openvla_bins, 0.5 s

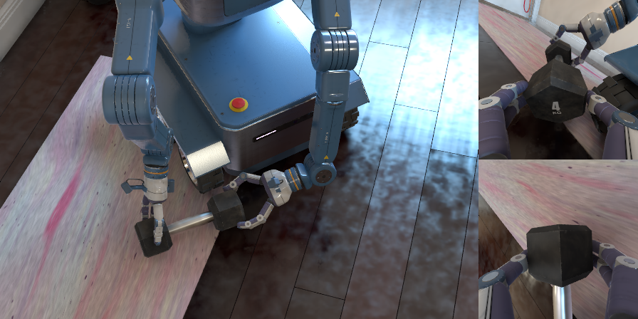R -214 176 1767, -7 94 33, -30 -34 89, 84, tips 0 -48 146, 12 53 147, -12 53 147. L -9 117 1807, -91 41 9, -37 -89 27, 84, tips 0 48 146, 12 -54 147, -12 -53 146. Camera 1575, -6 -61 -79

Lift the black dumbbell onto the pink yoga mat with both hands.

127 137 146 128 128 128 139 128 128 128 128 128 128 128 128 128 127 137 147 128 129 129 139 128 128 128 128 128 128 128 128 128
